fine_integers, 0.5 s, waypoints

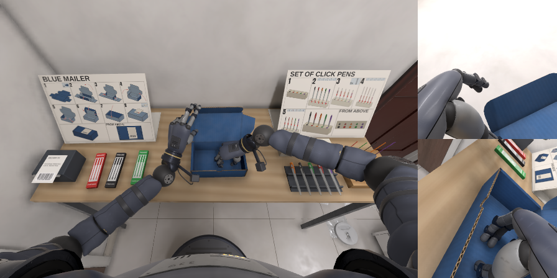R 460 -77 17, 6 1 -100, 1 100 1, 28, tips 15 25 124, 23 69 125, 7 66 124, -10 43 56, -22 42 51. L 540 46 204, 89 -42 -18, -17 7 -98, 96, tips 15 9 124, 23 -102 125, 6 -103 126, -9 -40 65, -22 -39 59. Base. Head 0 54. Camera 119 0 671, 58 0 -81, 0 -100 0
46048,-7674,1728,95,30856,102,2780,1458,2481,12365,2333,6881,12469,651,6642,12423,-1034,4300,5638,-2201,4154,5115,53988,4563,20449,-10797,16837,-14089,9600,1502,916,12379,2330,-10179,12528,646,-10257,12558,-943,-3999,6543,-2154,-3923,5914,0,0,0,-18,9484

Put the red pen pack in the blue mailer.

46366,-8996,10518,1464,30822,216,3150,1515,2354,12468,2342,7035,12573,652,7012,12550,-1025,4030,6641,-2064,3924,5993,52234,11063,18075,-14971,15958,-12394,6920,1522,-490,12438,2328,-8797,12578,644,-8816,12558,-943,-3999,6550,-2142,-3924,5923,2,1,1,-20,9479
